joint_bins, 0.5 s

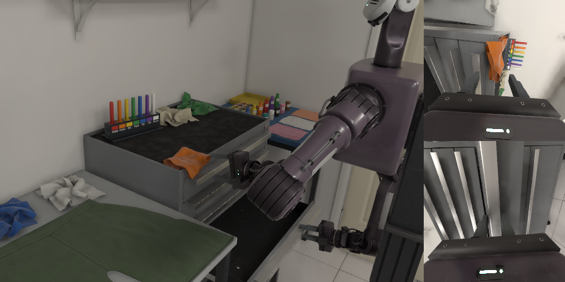R joints -20 2 -53 33 76 35 -33, 232 -150 636, 98 -1 -19, -19 0 -98, 28. L joints 30 69 -95 133 64 -32 -56, 454 191 986, 96 -13 -24, 24 -3 97, 66. Torso joints 764. Base. Camera -105 1159 1545, 48 -79 -39, -84 -54 7

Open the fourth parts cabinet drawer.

127 130 126 131 128 125 127 123 129 104 137 113 142 111 116 146 128 128 128 128
